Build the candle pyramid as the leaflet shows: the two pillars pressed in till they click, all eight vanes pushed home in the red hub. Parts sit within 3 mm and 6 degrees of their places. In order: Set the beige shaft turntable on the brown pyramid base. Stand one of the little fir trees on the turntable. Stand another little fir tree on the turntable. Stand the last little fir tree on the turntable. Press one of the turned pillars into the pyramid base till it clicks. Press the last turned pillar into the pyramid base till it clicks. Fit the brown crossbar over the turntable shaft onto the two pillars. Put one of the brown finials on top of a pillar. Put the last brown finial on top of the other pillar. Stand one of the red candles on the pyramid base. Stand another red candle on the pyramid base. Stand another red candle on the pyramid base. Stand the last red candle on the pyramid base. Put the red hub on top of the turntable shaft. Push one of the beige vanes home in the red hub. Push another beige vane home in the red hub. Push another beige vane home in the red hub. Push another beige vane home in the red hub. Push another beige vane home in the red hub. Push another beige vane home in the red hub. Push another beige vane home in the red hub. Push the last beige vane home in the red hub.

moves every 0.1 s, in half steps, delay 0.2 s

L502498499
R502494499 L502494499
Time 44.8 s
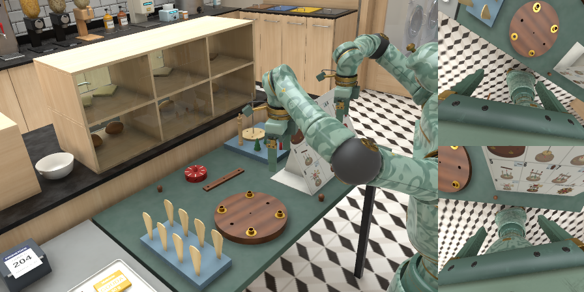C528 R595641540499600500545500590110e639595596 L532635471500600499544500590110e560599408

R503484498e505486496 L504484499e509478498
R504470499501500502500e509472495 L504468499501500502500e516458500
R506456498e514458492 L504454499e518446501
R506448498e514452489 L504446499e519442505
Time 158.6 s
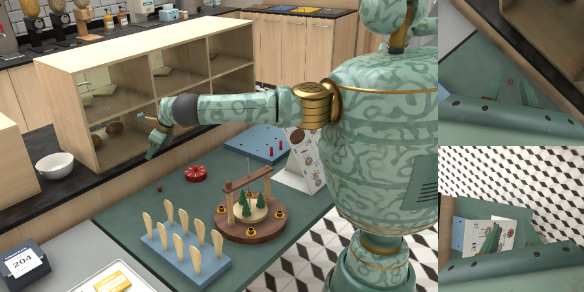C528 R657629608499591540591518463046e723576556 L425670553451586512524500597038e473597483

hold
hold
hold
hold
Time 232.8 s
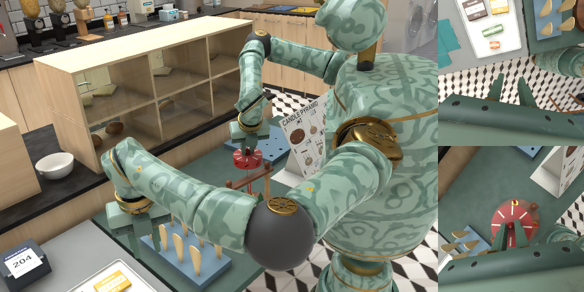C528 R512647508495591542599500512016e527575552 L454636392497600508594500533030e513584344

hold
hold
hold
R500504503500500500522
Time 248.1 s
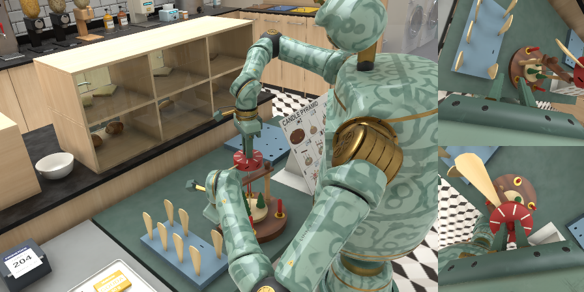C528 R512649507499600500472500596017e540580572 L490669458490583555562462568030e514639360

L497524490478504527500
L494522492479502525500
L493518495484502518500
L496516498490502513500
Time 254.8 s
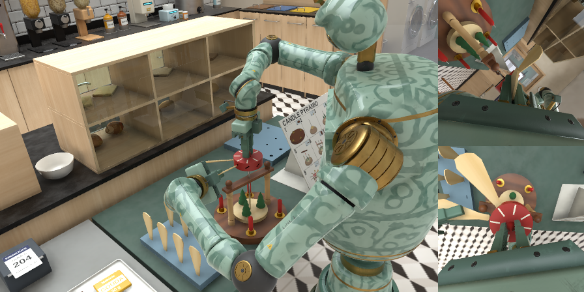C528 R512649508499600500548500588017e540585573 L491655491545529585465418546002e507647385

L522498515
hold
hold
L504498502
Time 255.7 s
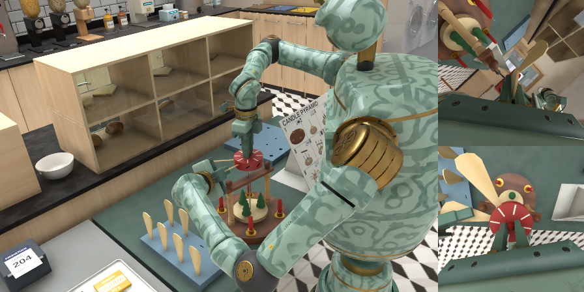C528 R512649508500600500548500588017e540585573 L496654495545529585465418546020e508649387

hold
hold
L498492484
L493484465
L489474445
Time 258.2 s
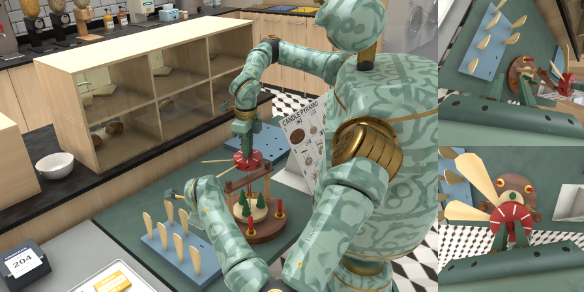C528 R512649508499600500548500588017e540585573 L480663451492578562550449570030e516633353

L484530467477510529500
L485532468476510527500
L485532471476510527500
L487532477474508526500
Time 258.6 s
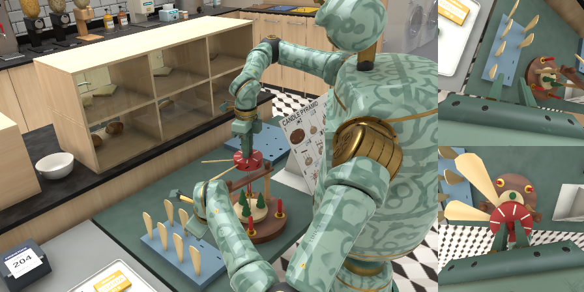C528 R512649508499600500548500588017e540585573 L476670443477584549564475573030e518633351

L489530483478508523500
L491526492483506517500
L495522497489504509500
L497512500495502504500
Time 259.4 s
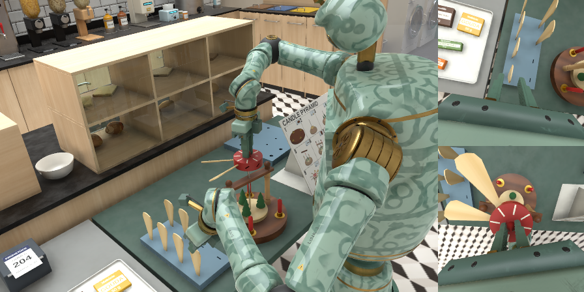C528 R512649508499600500548500588017e540585573 L473678439465587535571500570030e519636353

L495532507
L492548509
L490554510
L490558510
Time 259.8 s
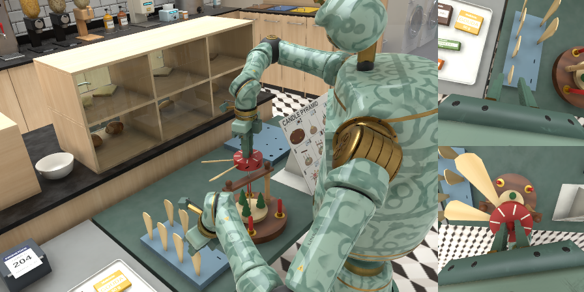C528 R512649508499600500548500588017e540585573 L472682440465587536571500570030e519638354

L490556510
L492548509
L493536508
L498520504
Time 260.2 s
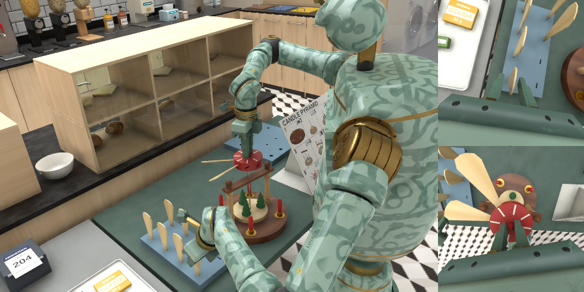C528 R512649508499600500548500588017e540585573 L470694443465587536571500570030e521643358

hold
hold
hold
L500500500500500500470
hold
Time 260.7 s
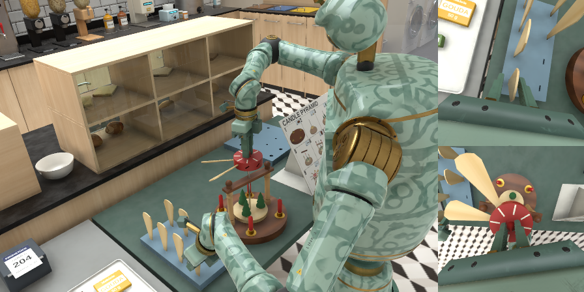C528 R512649508499600500548500588017e540585573 L469698443465587536571500570030e522646360

hold
hold
hold
hold
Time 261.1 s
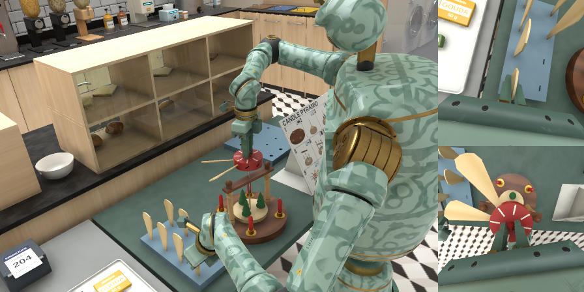C528 R512649508499600500548500588017e540585573 L469698443465587536571500570002e521646360

R501498502500510500500 L500484500
R501498502500520500500 L500468500
R502500499500524500500 L500450500
R502500499501526502500 L501440502502500499500
R500498500501528502500 L502444503508496491500
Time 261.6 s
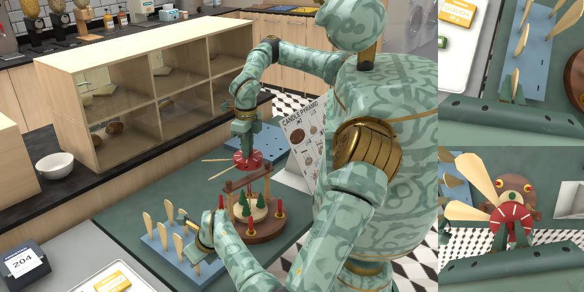C528 R512649508500600500556500583017e540585573 L469694444465587536571500570002e520644359

R500498500500528500500 L505452509519492482500
R500498500498528501500 L507458515524490476500
R502498499498530501500 L506456521526490474500
R502500499500530500500 L507458528524492473500
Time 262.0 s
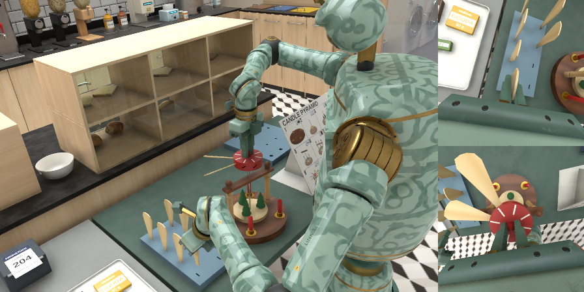C528 R512649508499600500569500572017e540586573 L469684444469586540569491572002e518640358

R500500500500530500500 L508458529524492473500
R500498500501528502500 L509460534523490471500
R503498500501528502500 L510462535523490471500
R503498500500528500500 L512464537522492470500
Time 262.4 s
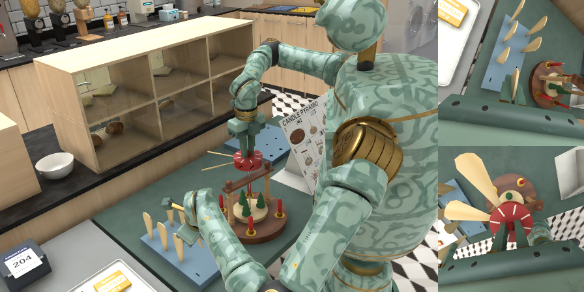C528 R512649508499600500583501555017e540588573 L471675449482583553560466573002e516638358

R500500500500526500500 L512466537521494468500
R500500500500524500500 L512466537519494467500
R502498499500522500500 L513468538519492467500
R502498499500514500500 L514468540518494468500
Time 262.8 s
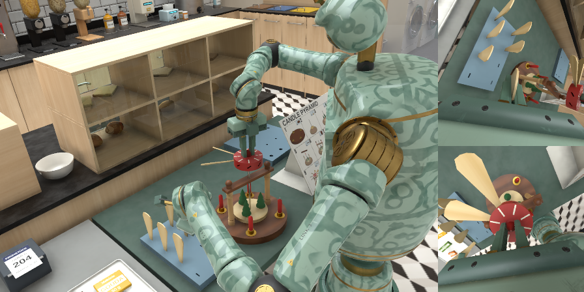C528 R512649508499600501593501536017e539589573 L473667458498575566543441568002e512638362

L515470542517494466500
L515472542515496465500e489514532
L518476542515496465500
L519478543515496465500
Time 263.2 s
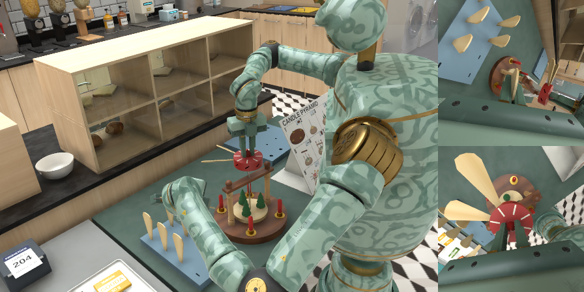C528 R512649508499600501596501528017e539589573 L475661465510567574526426563002e509638366

L519480543513498464500
L522482544511500463500
L524484542511500463500
L524488542510500464500
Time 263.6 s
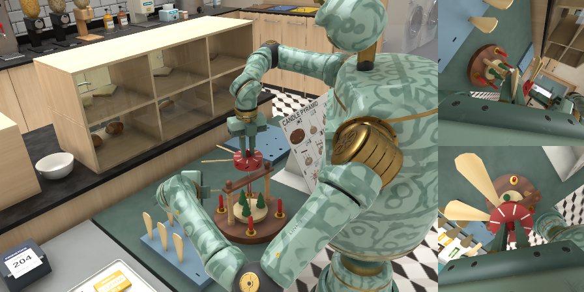C528 R512649508499600501596501528017e539589573 L479657474524554580503417555002e507641372

L525490541510500464500
L524494537508502465500
L523498532506502469500
L521500529505502478500
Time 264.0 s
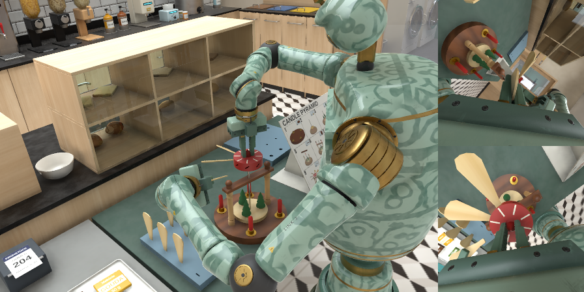C528 R512649508499600501596501528017e539589573 L484654483537540584481415549002e506644380

L517502522503502485500
L512502511
hold
hold
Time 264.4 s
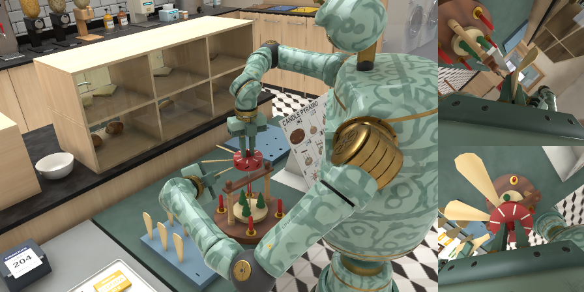C528 R512649508499600501596501528017e539589573 L488654490545529584466418547002e506647386

hold
L505498503500498500500
L511498507
L515500509
L515500509
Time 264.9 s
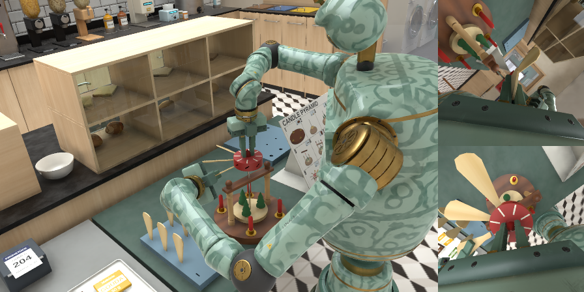C528 R512649508499600501596501528017e539589573 L489654490545529585466418546002e507647385

L517500512
L520498515
L522498515
L520498515
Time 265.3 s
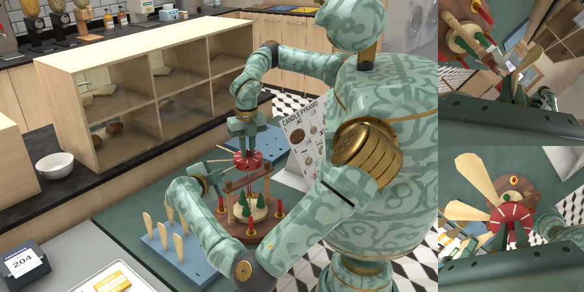C528 R512649508499600501596501528017e539589573 L492655493544529585466418546002e507648386

L515498509
hold
hold
hold
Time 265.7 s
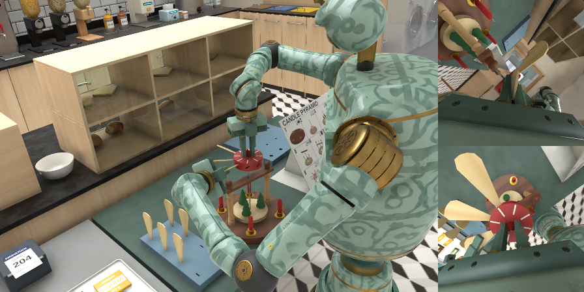C528 R513649508499600501596500528017e539589573 L495654495544530585466418546002e508648387

L504500502500500500528
hold
hold
hold
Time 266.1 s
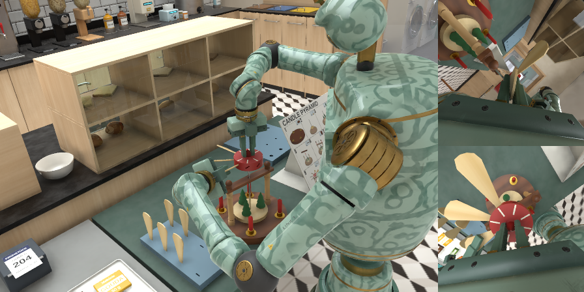C528 R512649508499600501596501528017e539589573 L496655495544530585466418546030e508649387

L500498500
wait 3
L498492484
L493484465
L488474446
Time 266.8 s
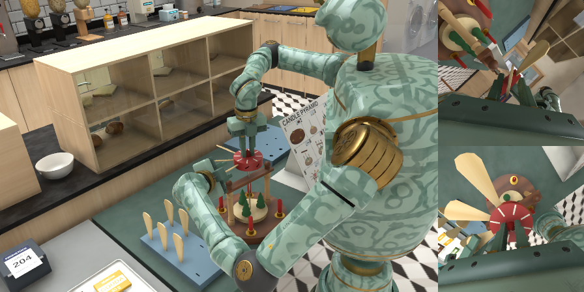C528 R512649508499600501596501528017e539589573 L496654495544530585466418546030e508649387

L486470437500500503500
L485478446498498514500
L485490458496498527500
L483500465493498533500
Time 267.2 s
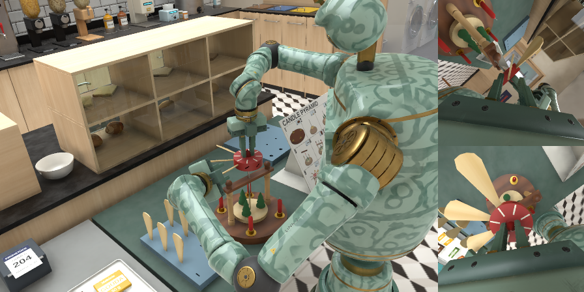C528 R512649508499600501596501528017e539589573 L493650485543530585466418546030e508645379

L478506466490498536500
L477510468490498536500
L475512469490500539500e504490479
L473516470489502537500
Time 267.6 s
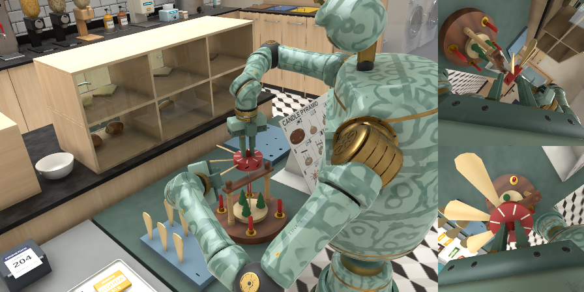C528 R512649508499600501596501528017e539589573 L489650477534542584483415550030e508641371

L472518471487502536500
L470520472487502536500
L472520474487502536500
L472522474485504535500
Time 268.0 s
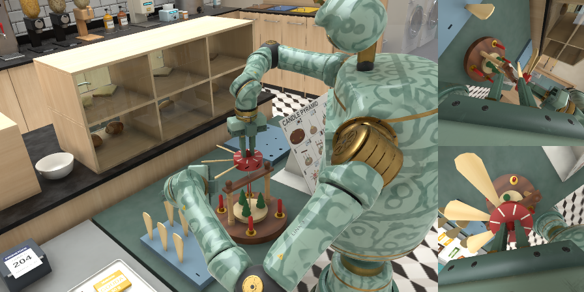C528 R512649508499600501596501528017e539589573 L483653470520558579509418557030e509638366

L472524474482506535500
L472524474482506535500
L472524474483506534500
L473524476482506532500
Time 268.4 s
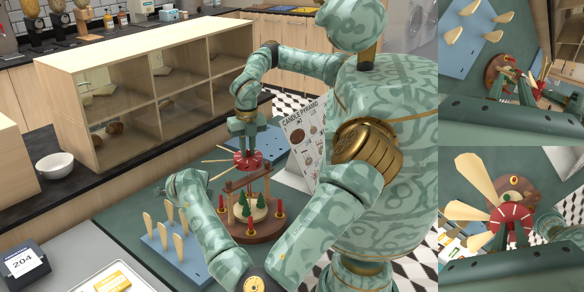C528 R512649508499600501596501528017e539589573 L477658466508568573528428564030e509637365

L473524476479508532500
L471526477479508532500
L473528478479508532500
L473528478478508530500
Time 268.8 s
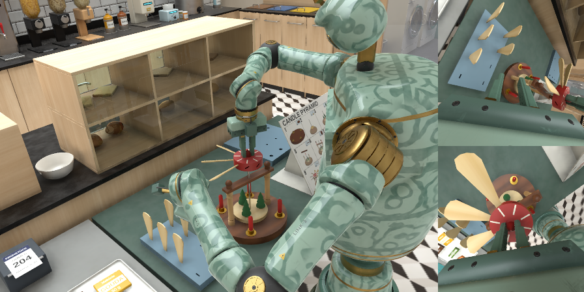C528 R512649508499600501596501528017e539589573 L471663460494577564547446570030e509636364

L474526480477508529500
L475530482476510527500
L476530483474510528500
L479530486474510526500
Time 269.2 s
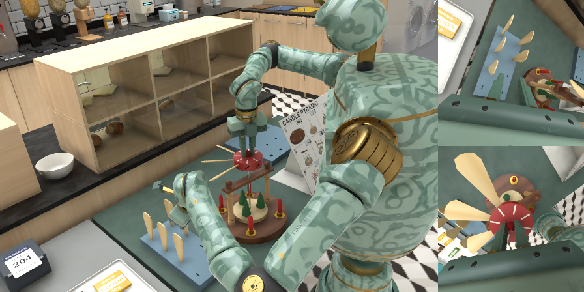C528 R512649508499600501596501528017e539589573 L465669456480583552561469573030e509636364

L483528491478508520500
L488526494484506515500
L493520498489504512500
L497512500
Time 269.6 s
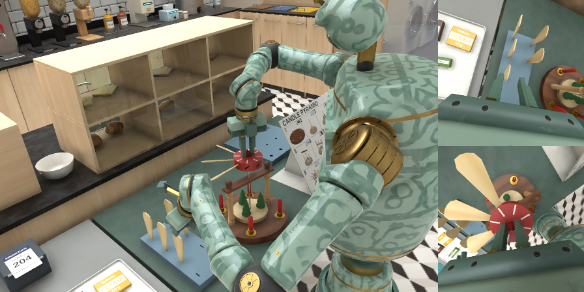C528 R512649508499600501596501528017e539589573 L461675453468586539570493571030e508638367

hold
hold
L503498500
L503500500
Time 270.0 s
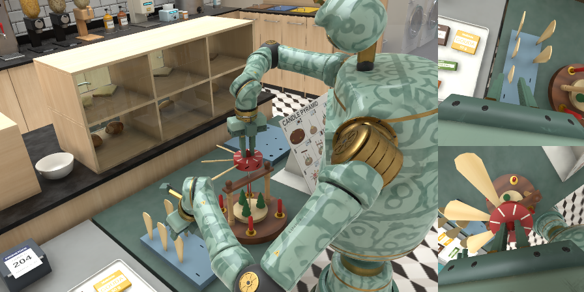C528 R512649508499600501596501528017e539589573 L459678453465587535571500570030e508639368

L500512503
L495528507
L492544509
L491554507
L490558510
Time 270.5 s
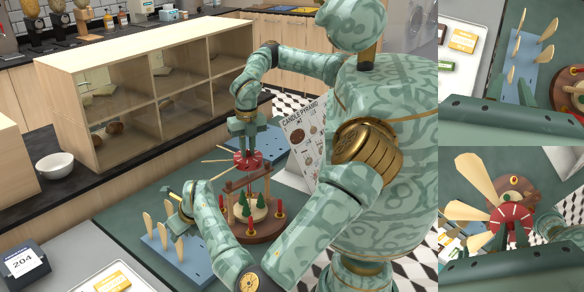C528 R512649508499600501596501528017e539589573 L459682454465587535571500570030e509640369

L490558510
L492548509
L494538505
L498520504
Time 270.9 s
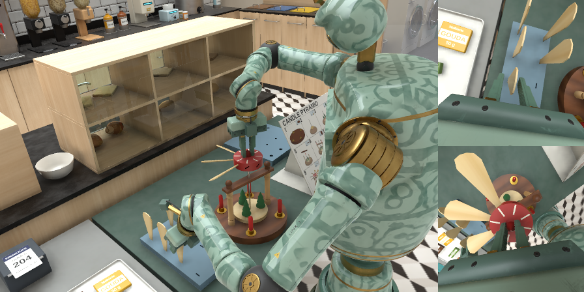C528 R512649508499600501596501528017e539589573 L456694456465587535571500570030e510645373

hold
hold
hold
L499498498500500500470
hold
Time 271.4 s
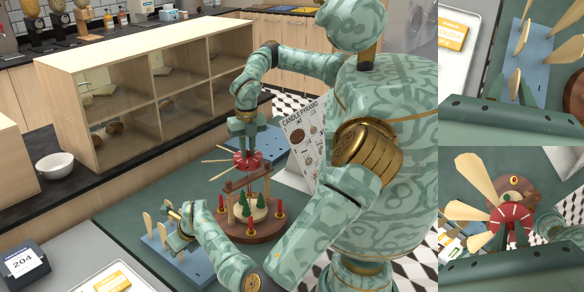C528 R512649508499600501596501528017e539589573 L456698457465587535571500570030e511647375

hold
hold
hold
hold
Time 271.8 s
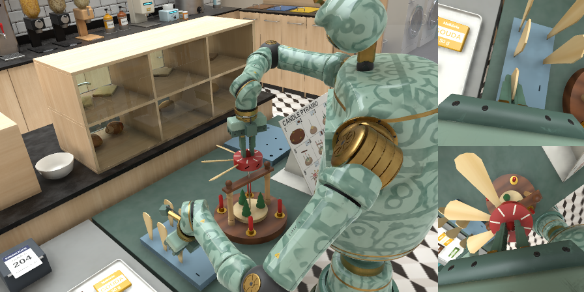C528 R512649508499600501596501528017e539589573 L456698457465587535571500570002e511647375

R502498499500510500500 L500484500
R503498500500520500500 L500468500
R501498502500524500500 L502450499
R500500500500526500500 L502440499502500499500
R500500500500528500500 L502446503508496491500
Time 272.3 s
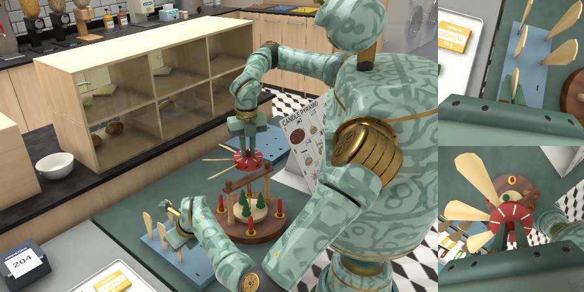C528 R513649508499600501598501519017e539590573 L456694457465587536571500570002e510646374

R502498499501528502500 L506456508517492483500
R500498500501528502500 L510460510524490476500
R502498499500528500500 L514456512526492474500
R502498499500530500500 L518456516526492472500
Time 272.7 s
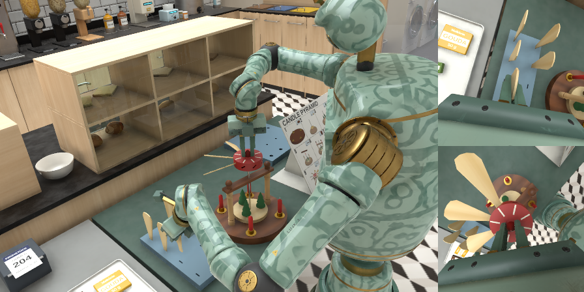C528 R512649508499600502600501499017e539591573 L456683457470586541568489573002e508642372

R500498500500530500500 L521460519523490471500
R500500500500528500500 L522462518523490471500
R501500502500528500500 L523462520523492471500
R503498500501528502500 L526462523523492468500e500502503
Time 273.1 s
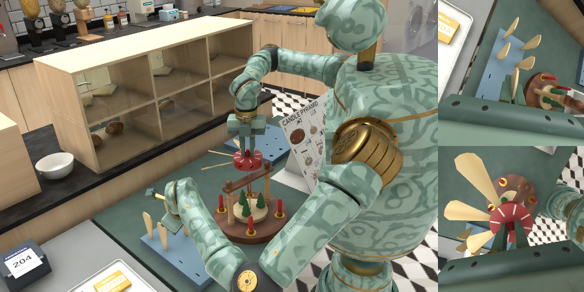C528 R512649508500600502597501475017e539592573 L461674461485582556556461573002e507639370

R502498499500526500500 L527464524521492468500
R502498499500524500500e499514498 L530466525519494467500
R500498500500522500500 L529466523519494467500
R502500499500514503500 L528468526517494466500
